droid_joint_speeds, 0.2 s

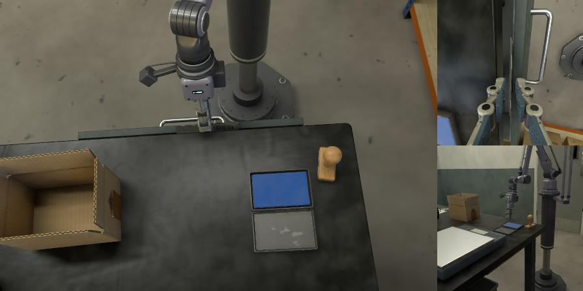R joints -26 35 165 5 76 -110, 358 197 9, 19 19 -96, -68 -68 -26, 16. Camera 547 470 751, -21 -27 -94, -67 74 -6

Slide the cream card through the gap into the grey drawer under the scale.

[0.01, -0.25, -0.19, 0.00, 0.00, -0.01, 0.71]
